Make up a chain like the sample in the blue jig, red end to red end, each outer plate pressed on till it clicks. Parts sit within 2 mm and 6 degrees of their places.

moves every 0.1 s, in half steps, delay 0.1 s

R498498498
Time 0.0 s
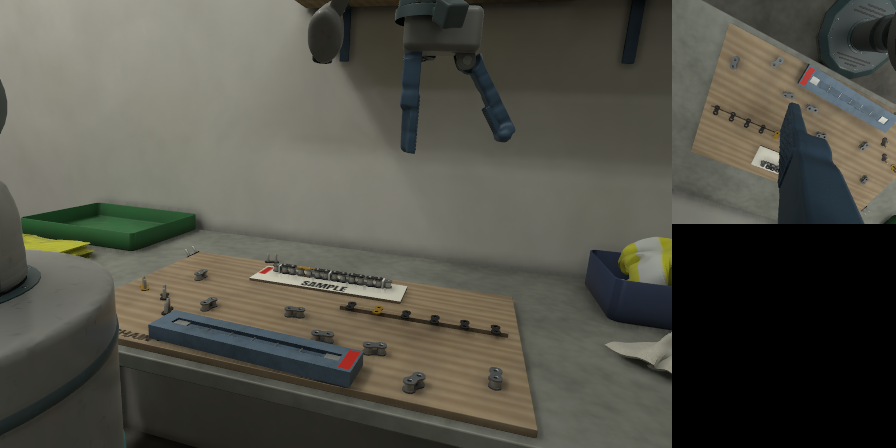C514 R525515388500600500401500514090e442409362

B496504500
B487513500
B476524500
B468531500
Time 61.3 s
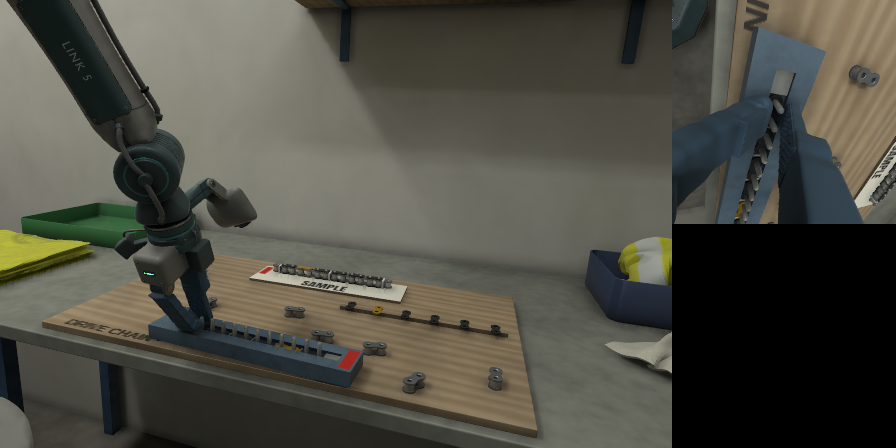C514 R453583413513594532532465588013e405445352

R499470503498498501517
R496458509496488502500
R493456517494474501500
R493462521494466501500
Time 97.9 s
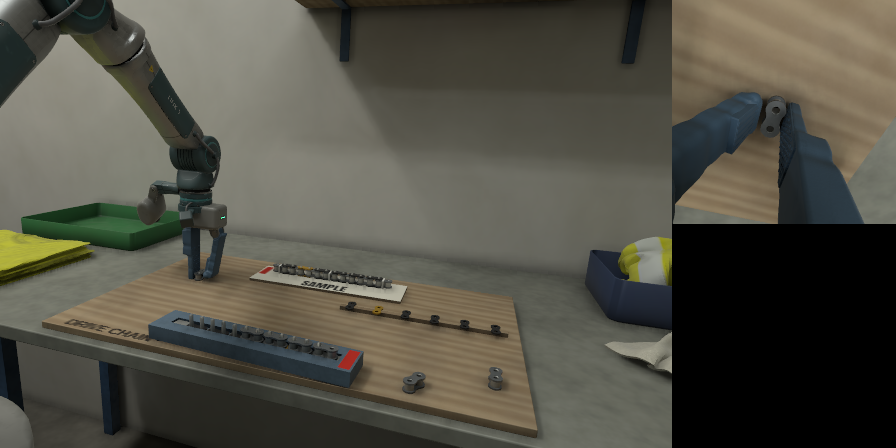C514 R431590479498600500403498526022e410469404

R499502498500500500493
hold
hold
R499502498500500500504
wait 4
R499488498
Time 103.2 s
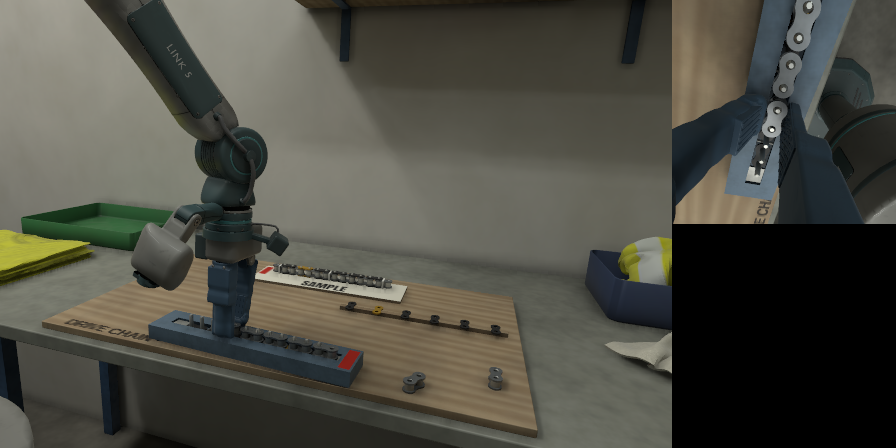C514 R464584403497600495465494406022e417449363

hold
R498496501
hold
hold
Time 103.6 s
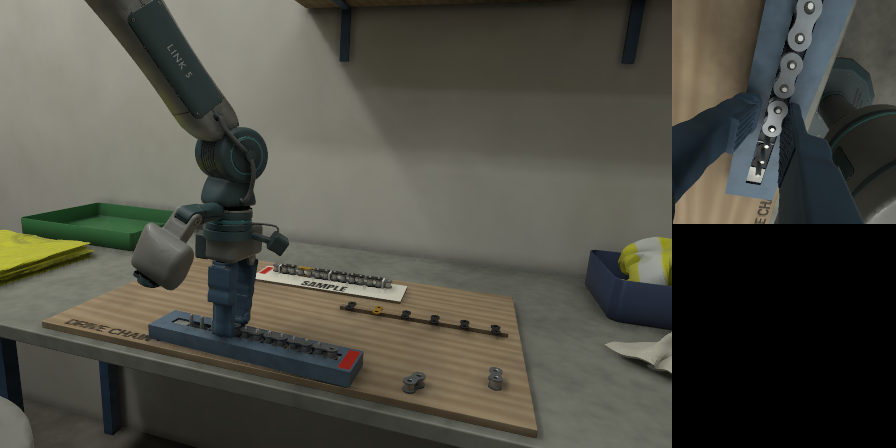C514 R464584404497600495465494406022e417449363

R499498498
hold
hold
R497484499
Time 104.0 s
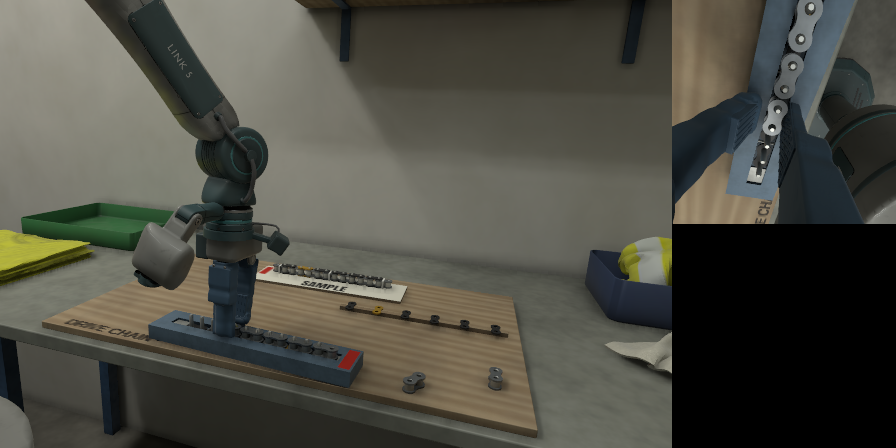C514 R464584404497600495465494406022e417449363

R500470496500502500508
R517452493500510500500
R539446491500520500500
R561452490500530500500
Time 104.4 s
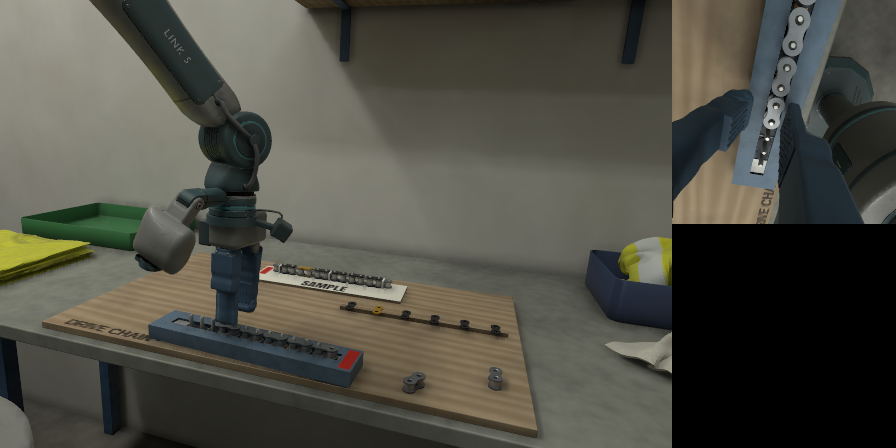C514 R466577403497600495461494408030e415448360

R571464486500536500500
R576476486499538498500
R579480486501540497500
R579484486500540497500
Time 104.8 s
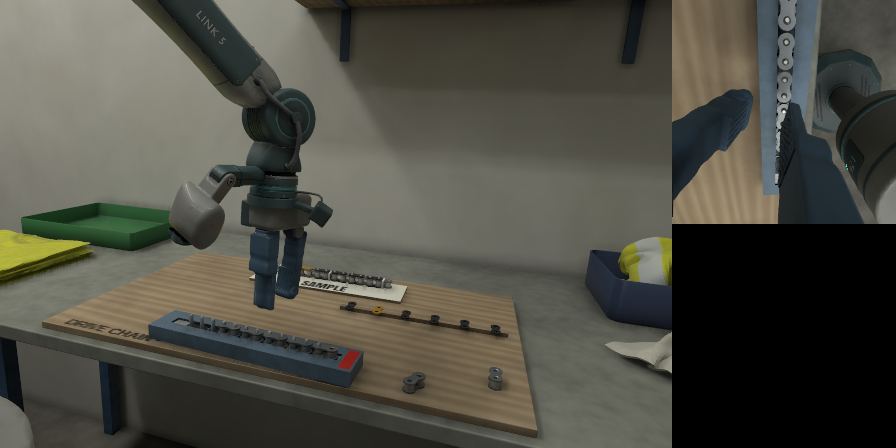C514 R481571401496600496440494420030e420449359

R579486485502540499500
R579490487500538497500
R579492487500538497500
R578494487500540497500
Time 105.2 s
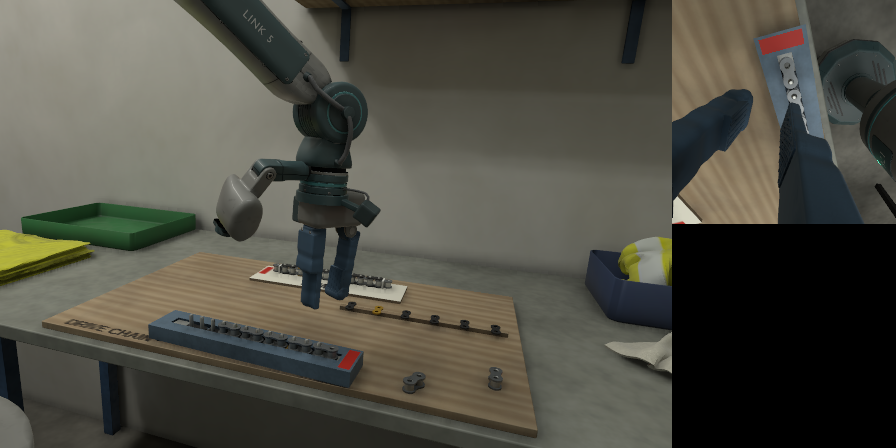C514 R498569398495600498420495440030e429453360

R578496485501540498500
R580498486502540497500
R579498487500538496500
R579500486500538496500
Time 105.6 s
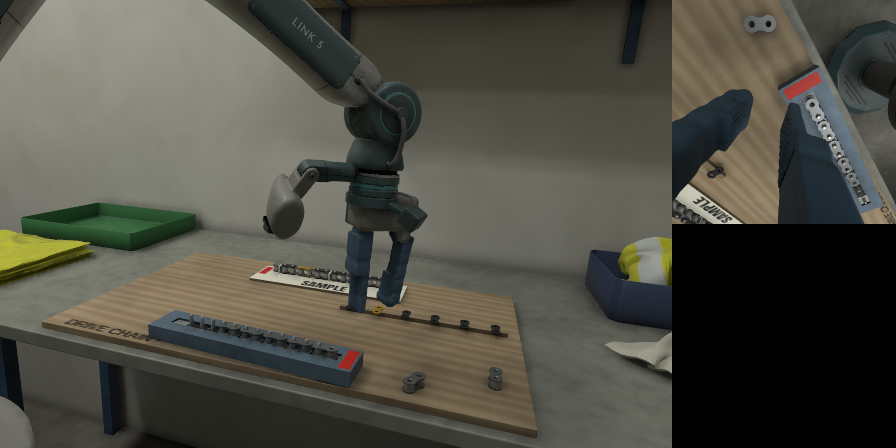C514 R514569395496600499406496465030e439458361

R578502485501540498500
R578506485500540498500
R580508486500540498500
R580512488500538496500
